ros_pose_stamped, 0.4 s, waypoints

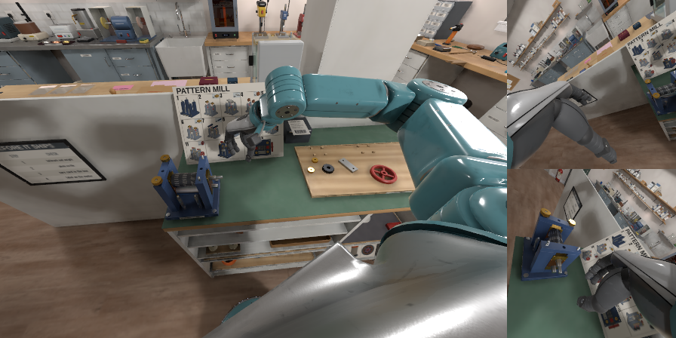R 455 -188 1057, 0 1 -100, 95 32 1, 36, tips 15 21 125, 24 72 125, 7 72 126. L 413 230 1323, 0 0 -100, -100 0 0, 96, tips 15 12 123, 21 -106 124, 4 -106 125. Base. Head -30 48. Camera 129 -40 1386, 58 -33 -74, -50 -87 0
right_pose: {position: {x: 0.4550, y: -0.1878, z: 1.0566}, orientation: {x: -0.582, y: -0.813, z: -0.004, w: 0.000}}
right_gripper: {position: 0.0358}
right_thumb: {thumb_x: 0.0148, thumb_y: 0.0215, thumb_z: 0.1246}
right_index: {index_x: 0.0243, index_y: 0.0723, index_z: 0.1254}
right_middle: {middle_x: 0.0066, middle_y: 0.0723, middle_z: 0.1256}
left_pose: {position: {x: 0.4135, y: 0.2300, z: 1.3228}, orientation: {x: 0.707, y: -0.707, z: 0.000, w: 0.001}}
left_gripper: {position: 0.0960}
left_thumb: {thumb_x: 0.0152, thumb_y: 0.0120, thumb_z: 0.1231}
left_index: {index_x: 0.0212, index_y: -0.1057, index_z: 0.1242}
left_middle: {middle_x: 0.0041, middle_y: -0.1062, middle_z: 0.1253}
base: {forward: 0.0000, left: 0.0000, turn_left: 0.000}
head: {pan: -0.523, tilt: 0.836}

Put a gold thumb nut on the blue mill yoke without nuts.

right_pose: {position: {x: 0.4274, y: -0.3338, z: 1.0155}, orientation: {x: -0.695, y: -0.719, z: -0.002, w: 0.000}}
right_gripper: {position: 0.0361}
right_thumb: {thumb_x: 0.0149, thumb_y: 0.0216, thumb_z: 0.1246}
right_index: {index_x: 0.0242, index_y: 0.0719, index_z: 0.1260}
right_middle: {middle_x: 0.0065, middle_y: 0.0724, middle_z: 0.1256}
left_pose: {position: {x: 0.4129, y: 0.2301, z: 1.3224}, orientation: {x: 0.707, y: -0.707, z: 0.000, w: 0.000}}
